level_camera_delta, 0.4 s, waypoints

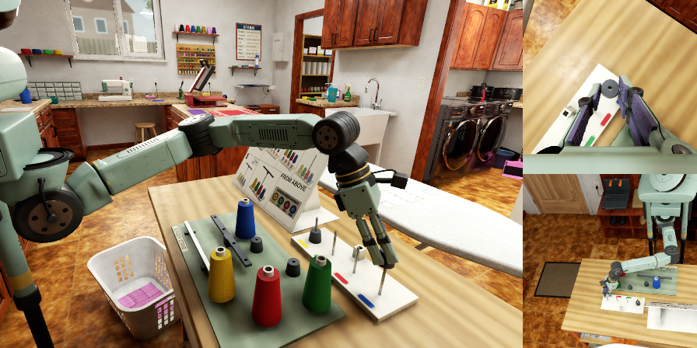R 245 324 457, 43 88 -22, -45 0 -89, 28. Base. Camera 448, 1 36 93, 100 -2 0

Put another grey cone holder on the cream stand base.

R503509499500500500472 B500500500
